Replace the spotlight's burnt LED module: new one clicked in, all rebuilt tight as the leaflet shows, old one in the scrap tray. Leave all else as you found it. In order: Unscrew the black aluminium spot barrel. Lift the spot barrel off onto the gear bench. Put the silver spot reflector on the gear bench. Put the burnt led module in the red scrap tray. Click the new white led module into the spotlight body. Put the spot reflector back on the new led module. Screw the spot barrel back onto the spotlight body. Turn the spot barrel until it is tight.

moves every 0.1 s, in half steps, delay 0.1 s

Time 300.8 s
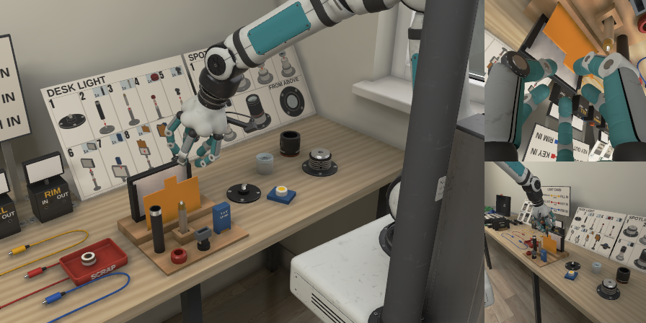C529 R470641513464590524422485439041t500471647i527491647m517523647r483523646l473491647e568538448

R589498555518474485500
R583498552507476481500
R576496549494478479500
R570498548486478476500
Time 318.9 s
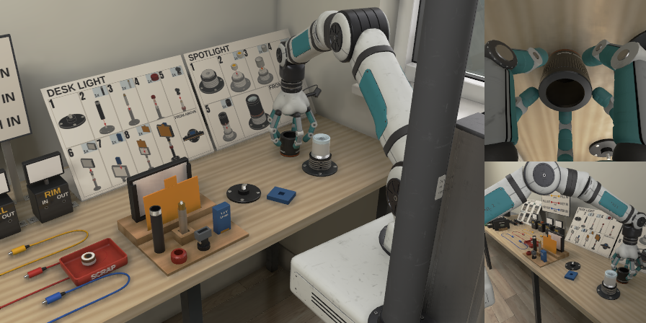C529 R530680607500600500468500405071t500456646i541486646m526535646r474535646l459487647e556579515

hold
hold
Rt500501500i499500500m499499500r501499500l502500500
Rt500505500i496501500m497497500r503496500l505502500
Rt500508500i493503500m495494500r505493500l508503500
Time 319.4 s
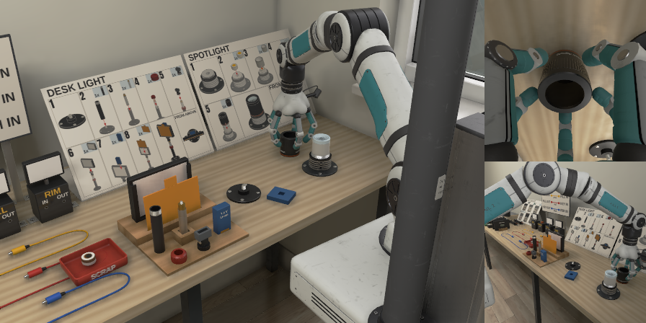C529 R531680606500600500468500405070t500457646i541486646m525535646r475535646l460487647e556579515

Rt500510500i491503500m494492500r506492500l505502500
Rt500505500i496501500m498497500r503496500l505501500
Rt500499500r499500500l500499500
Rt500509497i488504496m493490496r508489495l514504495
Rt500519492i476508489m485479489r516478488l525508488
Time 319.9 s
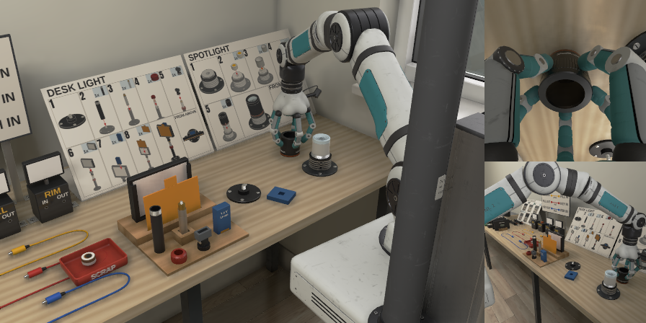C529 R531680606500600500468500405055t500465647i534489646m521529646r479529646l466489647e556579515

Rt500524489i470510484m481474484r519473483l532511483
Rt500522490i472510485m482475485r518475485l529510485
R500494500t500520491i473509487m484477487r517477487l527509487
R500482500t500519491i474509487r516477487l526509487
R502464498r516478487
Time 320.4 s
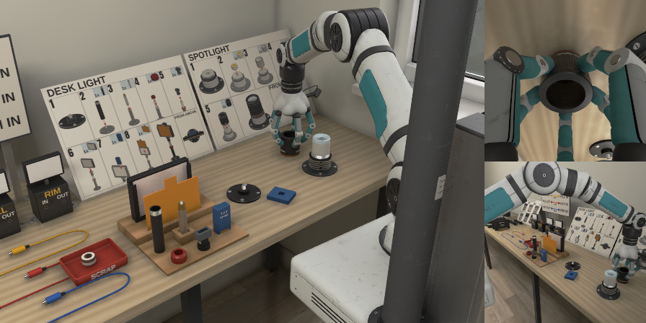C529 R530679607500600500468500405053t500466646i533489646m520528646r480528646l468490646e556579515

R502442498m484478487
R502422498t500519492i475509488
R503410495
R510408488
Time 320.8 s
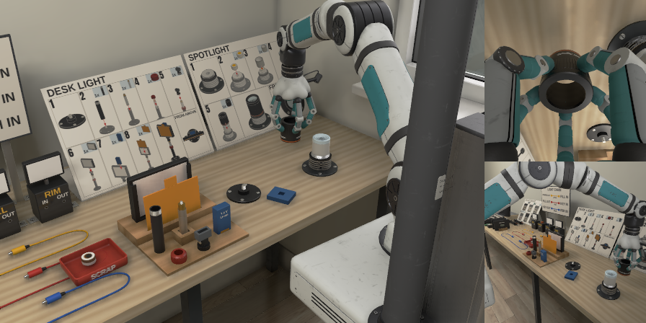C529 R531666606500600500468500405053t500466646i533489646m520528646r480528646l468490646e556575512

R525420469
R541438448
R553462433
R558484428
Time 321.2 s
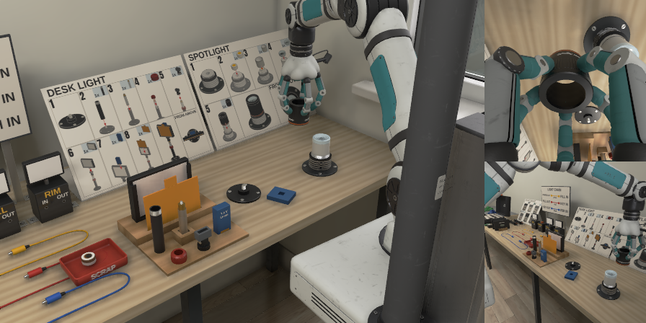C529 R537651598500600501468501405053t500466646i533489646m520528646r480528646l468490646e560564504

R555500431
R548508438
R535514457
R520516476
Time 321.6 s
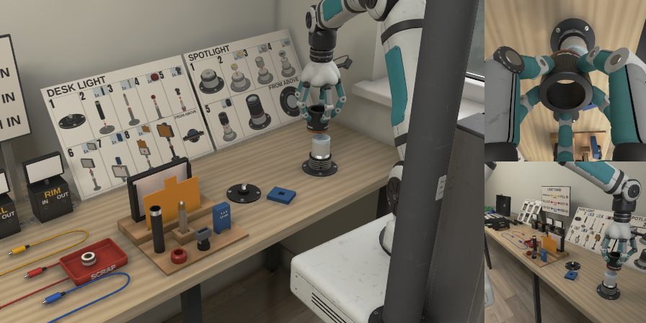C529 R548651584500600500468500405053t500466646i533489646m520528646r480528646l468490646e566553492

R510510490
hold
R502498498500502500500
hold
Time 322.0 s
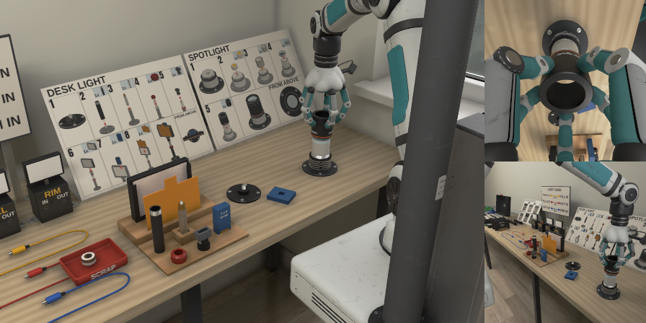C529 R550653583500600500467500405053t500466646i533489646m520528646r480528646l468490646e567551490

hold
R500504500
R500510500m485477488l525509488
R500514500
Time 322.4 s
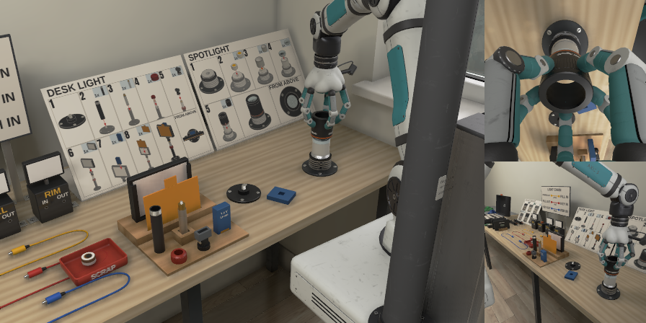C529 R550654583500600500467500406053t500466646i533489646m520528646r480528646l468490646e567552490

R500518498
R500524498
R502530498
R502534498
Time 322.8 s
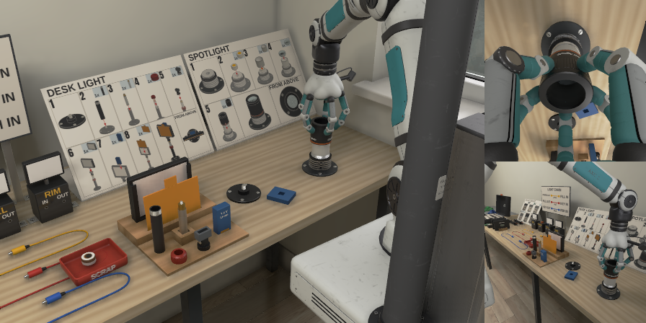C529 R549659583500600500467500406053t500466646i533489646m521528646r480528646l468490646e566553492

R502532498
R502528500
R502524498t500518492i475510488m485477487r515478488l525508488
R502516498
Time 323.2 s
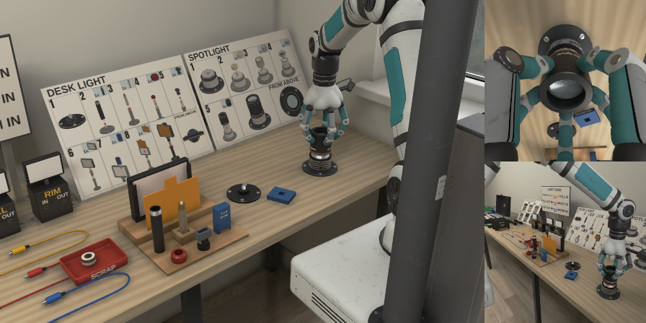C529 R549667583500600500467500406053t500466646i533489646m521528646r480528646l468490646e566555495

R500510498
hold
R500502498
hold
hold
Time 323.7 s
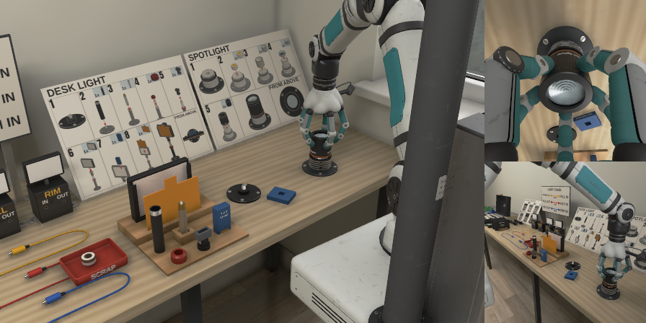C529 R549669583500600500467500406053t500466646i533489646m521528646r480528646l468490646e566555496

R500502498500522500500
R500502498500550500500
R500502498500576500500t500519492i475511487m484477487
R500502498500594500500
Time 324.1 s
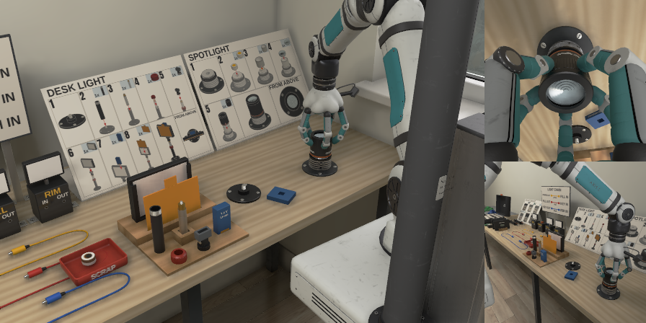C529 R550669583500600500445500417053t500466646i533489646m521528646r480528646l468490646e565555496

R500502498500602500500
R500502498500604500500
R500502498500604500500
R500502498500604500500
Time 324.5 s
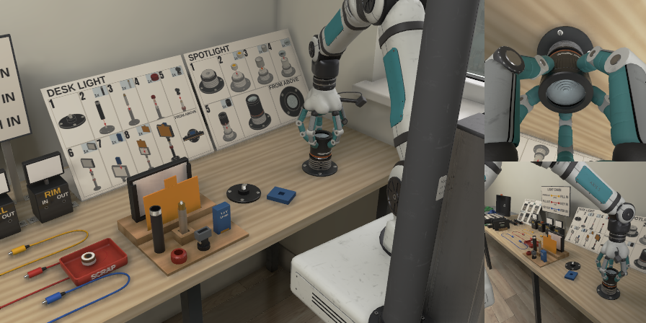C529 R550669583500600500403500477053t500466646i533489646m521528646r480528646l468490646e566556496

R500502498500604500500
R500502498500606500500
R500502498500606500500
R498502498500604500500
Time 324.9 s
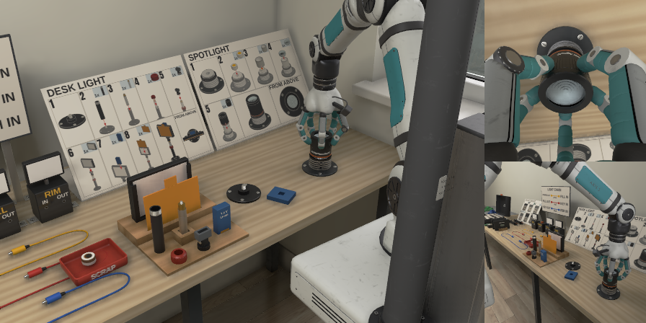C529 R550669583500600500415500552052t500466646i533489646m520528646r480528646l468490646e566556496

R498502498500604500500
R500502500500604500500
R500502500500604500500
R500502500500604500500
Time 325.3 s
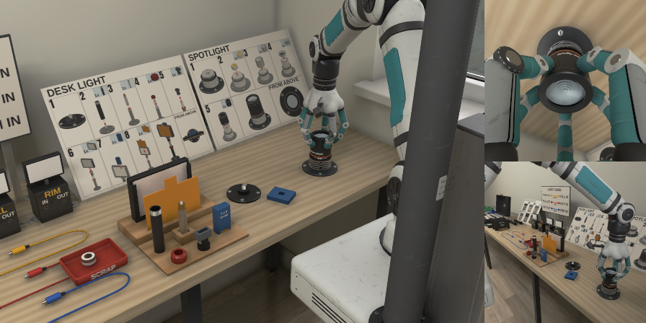C529 R550669583500600500476500597052t500466646i533489646m520528646r480528646l468489646e566556496

R500502500500604500500
R500502500500604500500
R500502500500604500500
R500502500500604500500
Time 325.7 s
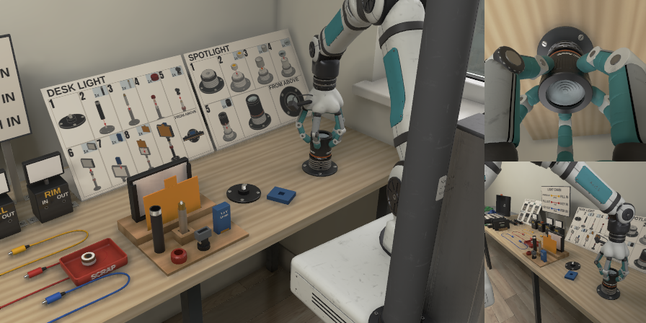C529 R550669583500600500550500586052t500466646i533489645m520528646r480528646l468489646e566556496

R500502500500606500500m486477488r516478488l525510488
R500502500500606500500
R500502500500604500500
R500502500500604500500
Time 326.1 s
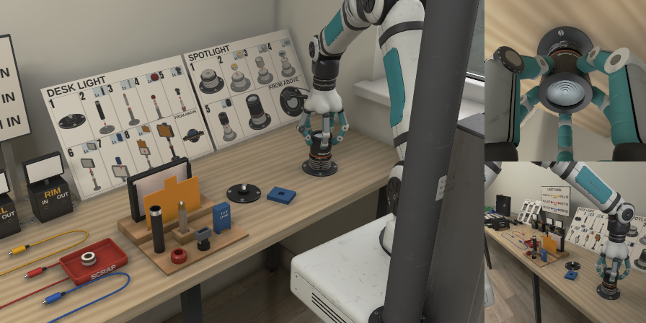C529 R549669583500600500597500526053t500466646i533489645m520528646r480528646l468490646e566556496

R500502500500604500500
R500502500500604500500
R502502500500604500500
R502502498500604500500
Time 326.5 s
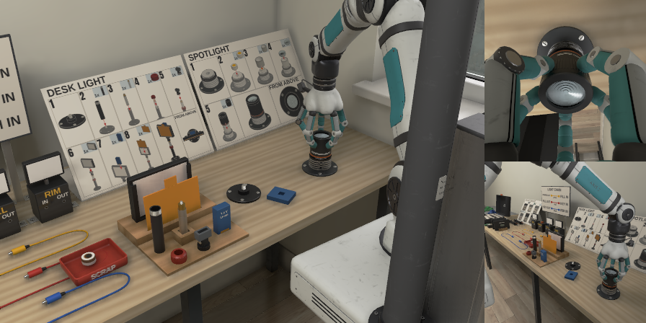C529 R549669583500600500587500451053t500467646i533490645m520528646r480528646l468490646e566556496

R502502498500604500500t500518492i476510488r516478488l525509488
R502502498500574500500
R500502498500532500500
hold
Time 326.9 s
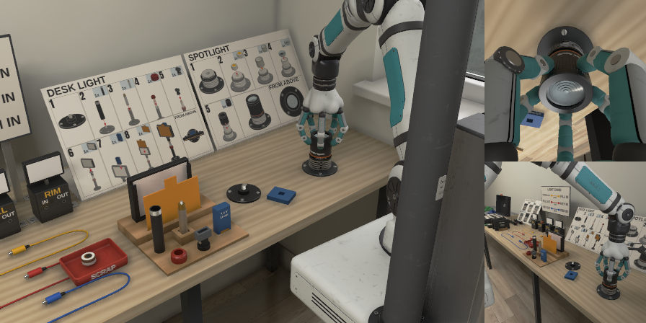C529 R549669583500600500543500410053t500467646i533489645m521528646r480528646l468490646e566555496

hold
Rt500512495i484507493m490484493r510485493l516506493
R502500498t500503499i496502499m498496499r503496499l504501499
Rt500499500i500500501m500500501r500501500l499500500
R502498498i501500500m500501500
R502498498500496500500t500499500r500500499
R500500498500486500500i500500499m500500499r500500499l500500499
R500500498500450500500t500497500i503499500m502502500r498503500l497499500
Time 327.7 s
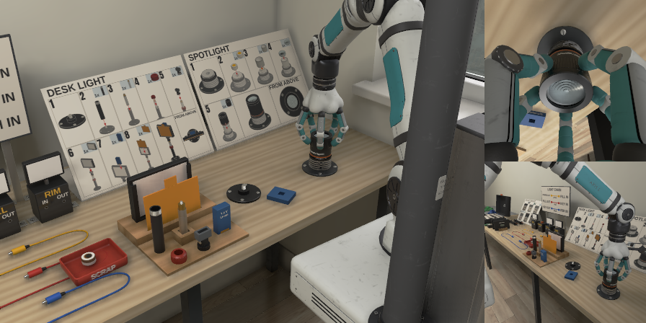C529 R549669583500600500543500410057t500464646i535489646m522530646r479530646l466489646e566555496

R502498500500416500500t500493500i506498500m504505500r496505501l492497500
R502498500500400500500i506498500m504505500l494498500
R502498500500396502500i503499500m502502500
R502498498500396502500l499499500
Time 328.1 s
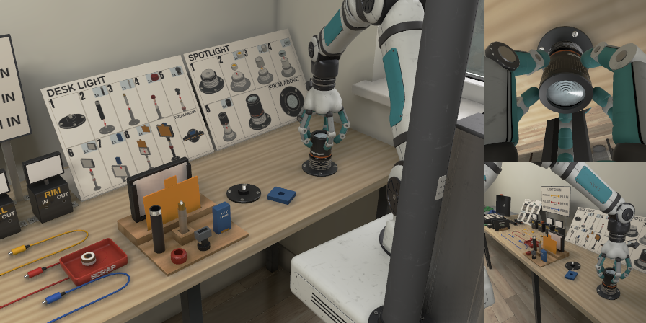C529 R549669583501600500583500444068t500458646i540487646m525534646r476534647l460488646e565555496

R502498498500396500500
R502498498500396500500
R500498500500398500500
R502498500500398500500
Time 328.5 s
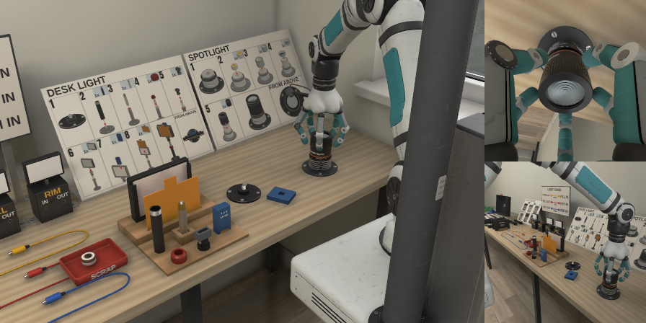C529 R549669583500600500598500520070t500457646i541487646m525535646r475535647l460487646e566555496

R502498498500396500500
R502498498500396500500
R500498500500396500500
R500498500500396500500
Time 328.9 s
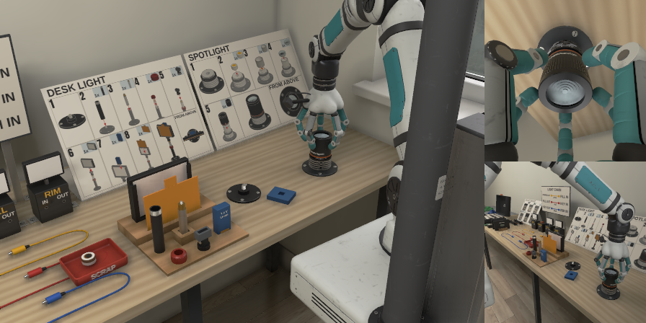C529 R550669583500600500556500583070t500457646i541487646m525535646r475535647l460487646e566555495

R502498498498396500500
R502498498498398500500
R502498500500398502500
R502498498500396502500
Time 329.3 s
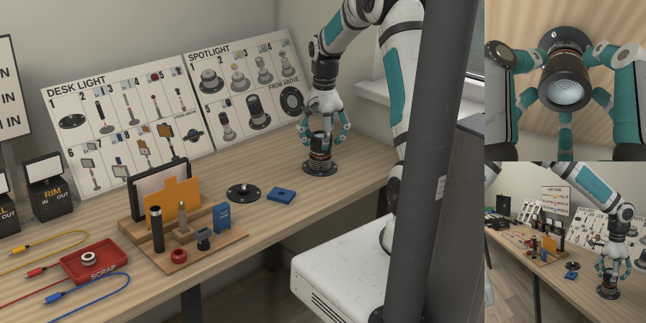C529 R549669583500600500481500598070t500457646i541487646m525535646r475535647l460487646e566555496

R502498498500396500500
R500498498500396500500
R500498500500396500500
R502498500500396500500
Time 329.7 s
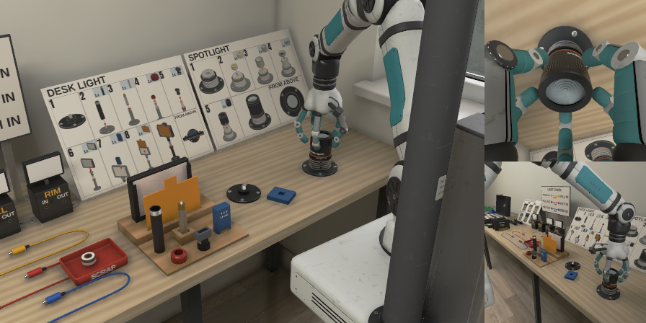C529 R549668583500600500417500556070t500457646i541487646m525535646r475535647l460487646e566555496

R502498498500396500500
R502498498500398500500
R500498498500398500500
R500498498500396502500
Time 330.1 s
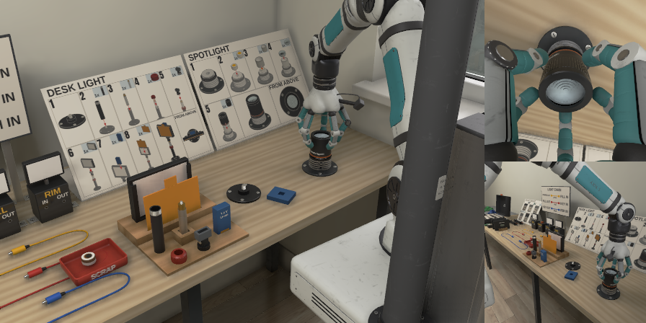C529 R550668583500600500402500482070t500457646i541487646m525535646r475535647l460487646e566555496

R502498498500396502500
R502498500500396500500
R502498500500396500500
R500498498500398500500
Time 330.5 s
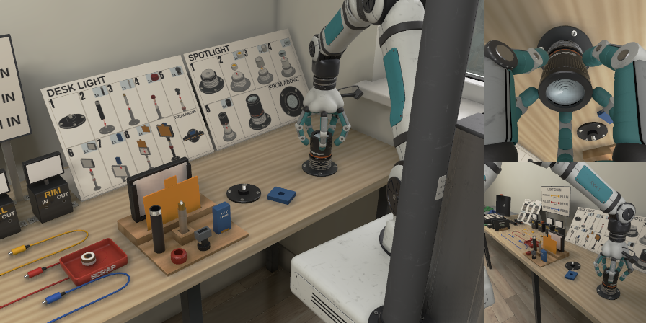C529 R550668583500600500443500418070t500457646i541487646m525535646r475535647l460487646e566555496

R502498498500424502500
R502498498500466502500
hold
R500498498502500500500
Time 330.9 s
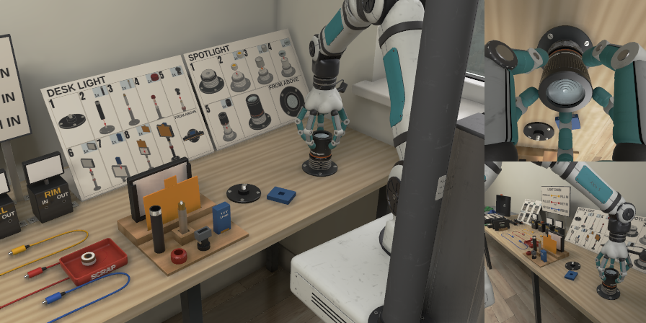C529 R550668583500600499494499400070t500457646i541487646m525535646r475535647l460487646e566555496

hold
Ri501500500r500499499
R502498500t500503500i497501500m498498500r502496499l503501500
Rt500507500i494502500m496495500r503496500l506502500
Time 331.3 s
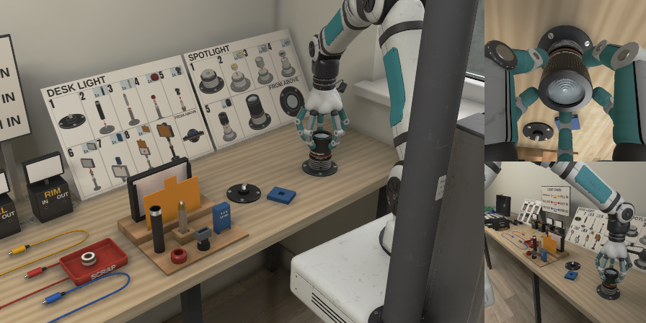C529 R549668583500600500494500400070t500457646i541487646m525535646r475534647l460487646e566555495

Rt500509500i491503500m494493500l504501500
R502498500500502500500t500504500i496501500m497496500r502497500l504501500
R502498500500514500500t500499500i496501500m497496500r503496500l504501500
R500500498500532500500i501499500m501500500
